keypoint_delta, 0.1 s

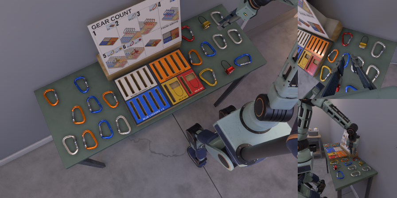R 357 975 717, -46 89 7, 38 12 92, 24. Base. Camera 1143, 0 95 32, 100 0 0

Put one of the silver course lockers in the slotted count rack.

R536557524477482489459478495 B500500500
